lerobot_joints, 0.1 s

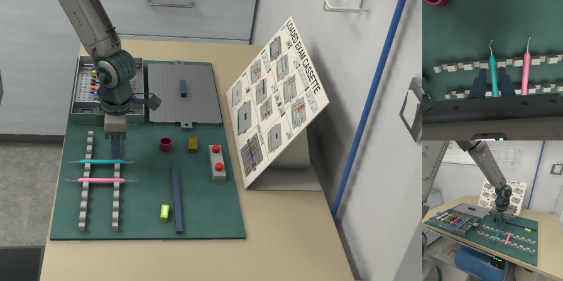R joints -8 32 -32 117 26 39 -39, 486 -133 61, 0 0 -100, -2 -100 0, 20. Torso joints 579. Base. Camera 492 -1229 949, 16 78 -61, 99 -12 10
{"j1.pos": -8.4, "j2.pos": 31.6, "j3.pos": -31.8, "j4.pos": 116.5, "j5.pos": 26.1, "j6.pos": 38.8, "j7.pos": -39.3, "grip.pos": 18, "t1.pos": 579.1, "forward.pos": 0.0, "left.pos": 0.0, "turn_left.pos": 0.0}

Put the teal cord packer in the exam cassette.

{"j1.pos": -8.2, "j2.pos": 33.4, "j3.pos": -31.3, "j4.pos": 113.1, "j5.pos": 26.2, "j6.pos": 40.4, "j7.pos": -38.3, "grip.pos": 18, "t1.pos": 579.2, "forward.pos": 0.0, "left.pos": 0.0, "turn_left.pos": 0.0}
